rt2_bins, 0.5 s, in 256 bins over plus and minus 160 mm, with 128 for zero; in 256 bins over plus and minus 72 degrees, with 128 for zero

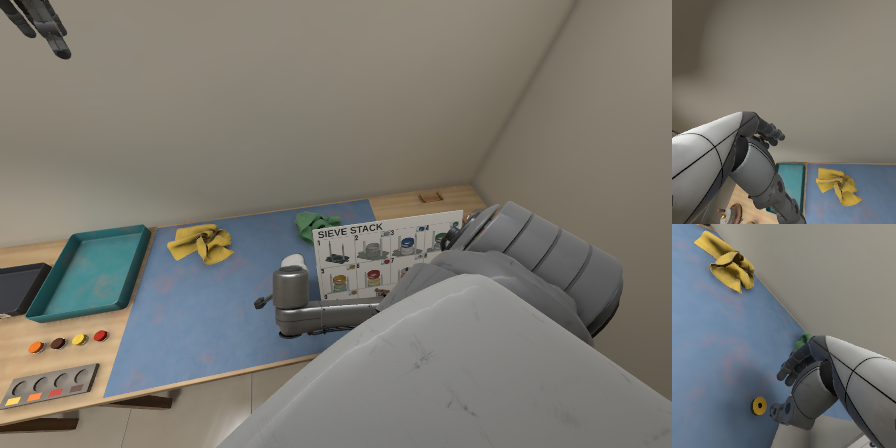R 432 -200 76, -7 -13 -99, 90 -44 0, 34, tips 14 26 134, 25 76 135, 7 76 135, -12 76 132. L 691 -60 671, 0 0 -100, -100 0 0, 104, tips 9 10 133, 25 -112 135, 6 -113 135, -11 -113 131. Base. Head -43 52. Camera 110 -53 783, 45 -43 -79, -69 -73 0

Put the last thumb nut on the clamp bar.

0 125 128 115 127 128 137 171 128 128 128 128 128 128 128 128 128 128 128 128 128 127 128 128 128 128 0 128 128 128 128 128 128 128 128 128 128 128 128 128 128 128 128 128
